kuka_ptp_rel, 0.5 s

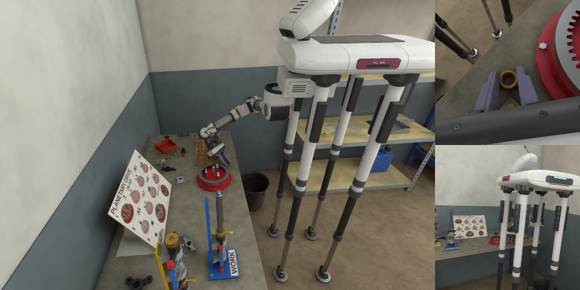R joints 81 74 -113 112 -74 95 -117, 482 -70 17, -61 35 -71, 49 87 0, 26. Torso joints 655. Base. Camera 434 1014 845, 8 -84 -54, -100 -7 -3

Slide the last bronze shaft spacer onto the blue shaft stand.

PTP_REL {A1 0.36, A2 1.95, A3 2.69, A4 2.90, A5 3.00, A6 0.93, A7 2.67}
GRIP(16.6)
